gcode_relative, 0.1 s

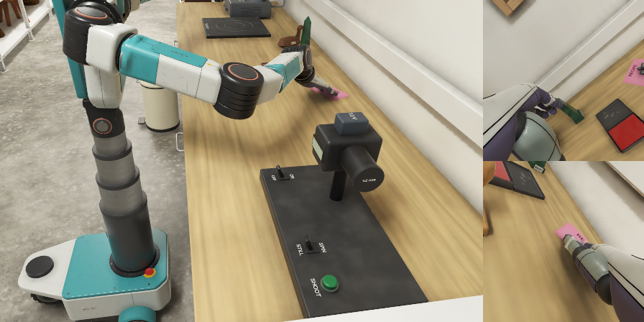R 638 2 862, 2 1 -100, 81 59 2, 27, tips 55 104 74, 26 141 92, 4 152 94, -18 142 92, -40 120 81. L 534 324 1154, 0 0 -100, -100 0 0, 93, tips 15 10 122, 21 -103 119, 4 -105 123, -13 -106 119, -28 -102 98. Camera 237 -1065 1431, 14 80 -58, 99 -16 2

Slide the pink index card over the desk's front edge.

T1 G91 G1 X-16.3 Y-14.2 Z0.5 A-0.2 B0.2 C0.3 S24.7
T1 M100 (index) 0.7 0.9 -1.0
